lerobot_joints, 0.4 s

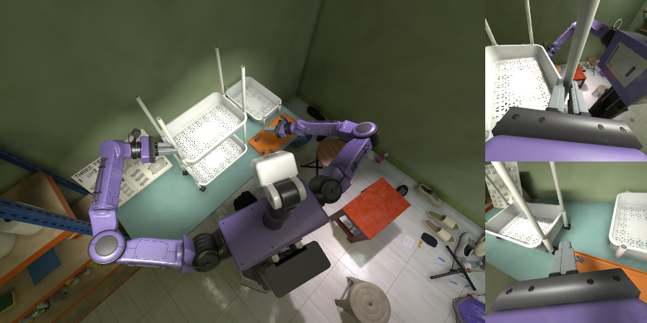R joints 121 71 24 104 36 -22 57, 556 -292 195, 63 63 -45, 71 -70 0, 0. L joints 139 59 44 89 34 -100 122, 474 203 506, -22 -92 -34, -97 23 0, 13. Torso joints 827. Base. Camera -36 136 1259, 40 -18 -90, -45 -89 -2
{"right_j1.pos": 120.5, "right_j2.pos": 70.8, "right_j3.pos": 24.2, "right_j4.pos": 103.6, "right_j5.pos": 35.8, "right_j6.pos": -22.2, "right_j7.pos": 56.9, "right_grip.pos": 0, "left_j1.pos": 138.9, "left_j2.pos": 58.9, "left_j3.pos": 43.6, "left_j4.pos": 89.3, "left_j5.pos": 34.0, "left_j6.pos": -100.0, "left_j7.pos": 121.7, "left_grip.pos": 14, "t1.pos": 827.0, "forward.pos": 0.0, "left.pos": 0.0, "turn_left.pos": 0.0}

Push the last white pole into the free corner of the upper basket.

{"right_j1.pos": 120.5, "right_j2.pos": 70.8, "right_j3.pos": 24.3, "right_j4.pos": 103.5, "right_j5.pos": 35.8, "right_j6.pos": -22.2, "right_j7.pos": 56.9, "right_grip.pos": 0, "left_j1.pos": 138.4, "left_j2.pos": 59.1, "left_j3.pos": 43.3, "left_j4.pos": 89.7, "left_j5.pos": 33.5, "left_j6.pos": -99.6, "left_j7.pos": 120.7, "left_grip.pos": 0, "t1.pos": 826.8, "forward.pos": -0.1, "left.pos": 0.0, "turn_left.pos": 0.0}
